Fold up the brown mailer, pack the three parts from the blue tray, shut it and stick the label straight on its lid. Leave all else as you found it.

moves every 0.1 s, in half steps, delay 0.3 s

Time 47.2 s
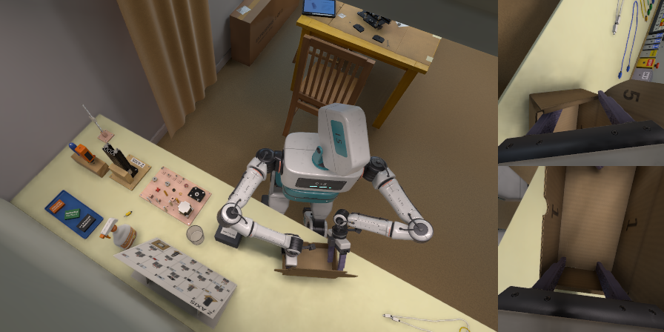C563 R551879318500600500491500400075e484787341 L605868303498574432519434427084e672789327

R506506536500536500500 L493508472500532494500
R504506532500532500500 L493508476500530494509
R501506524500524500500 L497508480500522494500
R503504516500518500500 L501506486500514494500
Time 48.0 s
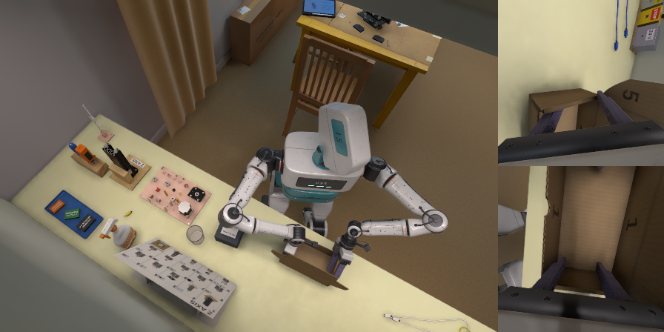C563 R555879329500600500453500412075e485787341 L598868295471573439490434426080e685784334

R500444504494498504500 L500450536537522474500e491438516
R498436506494498504500 L516432531539516476500e505464518
R497430510494496504500 L529426529537502482504e511470519
R485426527498488506500 L539452524532476494500e515484517
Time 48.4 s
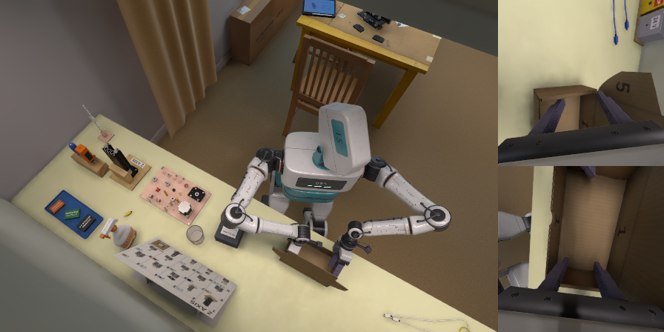C563 R558872327499600498452498413061e488783340 L597862298475583450475445420079e681773335

R468424546506472508500 L549480516526450503500e525494519
R447428561515446513500 L563490513524430507500e531498524
R429438568523424519500 L569488515526420505500e533498526
R423448568529414521500 L571488514526416503500e531498526
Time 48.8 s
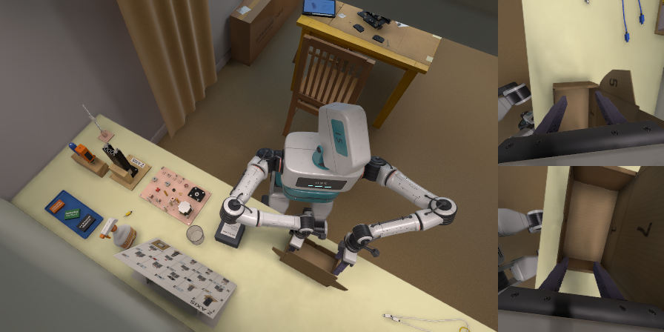C563 R557856331496600494456493410061e487773343 L603848304486596474470471409070e683766339

R423456564533412518500 L569488515524418501500e527496525
R421460564537412516500 L565488513520424497500e523496523
R423460562539416512500e473488529 L557490511516432495500e517498519
R429462558541424510500e478470537 L544492508514446495500e511496513
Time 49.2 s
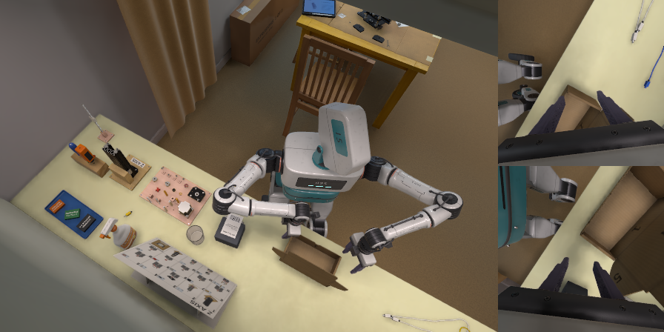C563 R543842344484599503506504400061e479768350 L617845307492599487528489404080e690766345

R437466551538432508500e486458541 L532494506510462496500
R450474541532446504500e490460539 L516498503504482496500
R465482528522464503500e495468528
R483492515512484503500e501482512 L500502500500500500500
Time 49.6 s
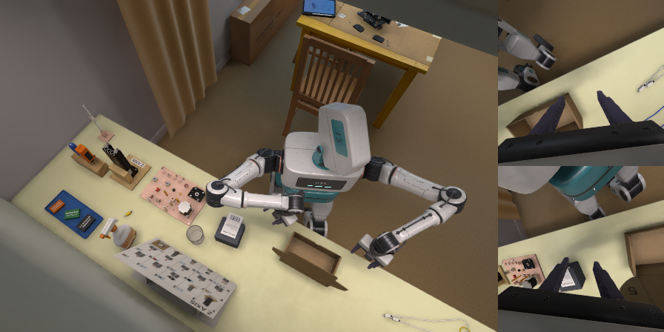C563 R526833358469594515561531427061e472765357 L629843310498600498571500430080e695765350

R494498504504496502500
hold
hold
B500500501
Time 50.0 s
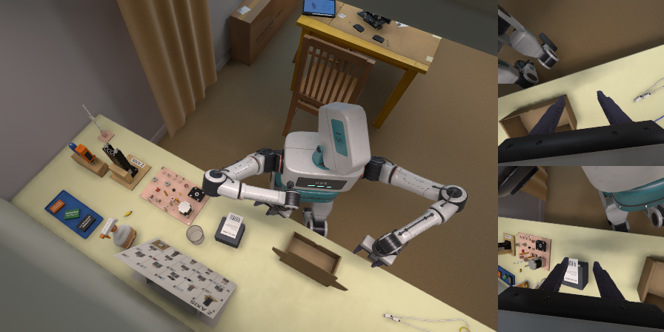C563 R518829364462590521577543454061e471758364 L631842310499600499577500436080e695764350

B499500505
B496500513
B494500521
R502500500 B492500529
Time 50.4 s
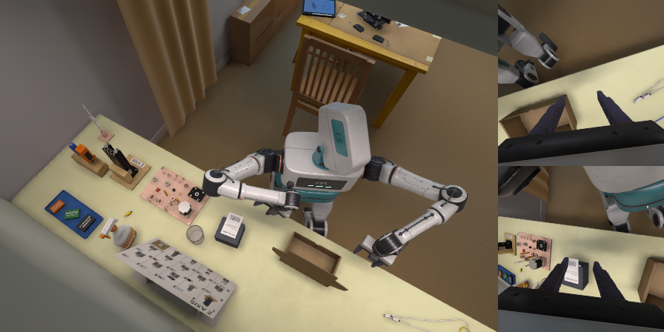C563 R518829364462590521578544454061e471758363 L632843311499600499577500436080e695765350

L502500500 B490500536
B488499543
B486499550
B484499556
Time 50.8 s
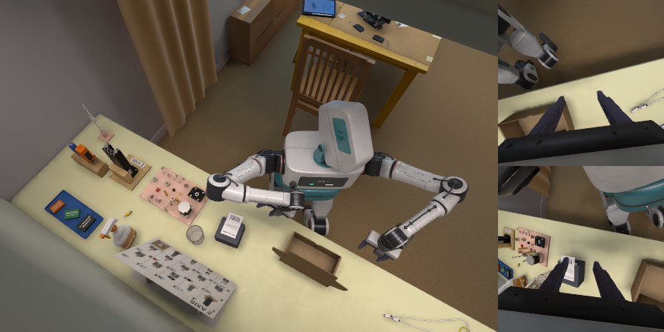C563 R522829362460590518581544460061e474758359 L639843317499600499581500442080e699765359

B482499562
L500500502 B481499567
R500500500 L500500502 B481499571
R502500500500498500500 B480499575
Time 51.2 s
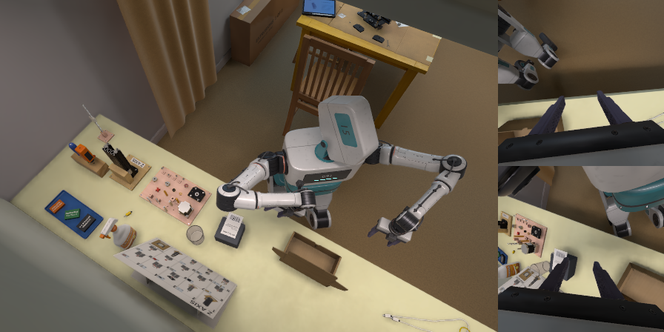C563 R532829359458590511586544474061e484758349 L655843334499600499590500456080e706765384

B478498578
R500500500 B477498579
B477498581
L500500500 B478498582
